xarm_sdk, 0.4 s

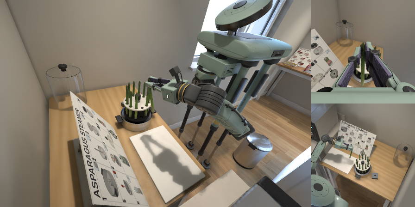R 674 112 1155, 27 -93 -24, -94 -31 14, 10. Base. Camera 925 543 1423, -45 -67 -59, -87 47 12
arm.set_servo_cartesian([673.5, 111.5, 1154.7, 149.1, -73.7, -41.9])
arm.set_gripper_position(71)
base.move(0.0, 0.0, 0.0)

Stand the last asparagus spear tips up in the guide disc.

arm.set_servo_cartesian([666.1, 55.5, 1147.1, 166.5, -86.4, -60.5])
arm.set_gripper_position(53)
base.move(0.1, 0.0, 0.0)
